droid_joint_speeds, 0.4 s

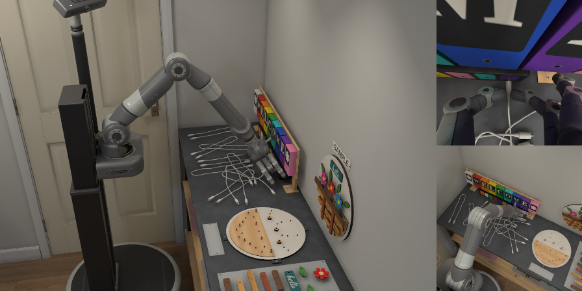R joints -3 41 -6 103 -23 4 109, 762 -39 897, 55 -9 -83, -1 -99 10, 5, tips 0 -17 159, 30 95 176, 0 12 161, -30 95 176. Torso joints 764. Base. Camera 215 -1890 2144, 13 85 -50, 99 -16 -1

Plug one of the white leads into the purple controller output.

[-0.50, 0.12, -0.57, 0.20, 0.45, -0.66, 0.16, 0.86, 0.000, -0.010, -0.002, 0.000, 0.056, -0.032, 0.000, 0.019, -0.003, 0.000, 0.054, -0.031, 0.000, 0.000, 0.000, 0.000]
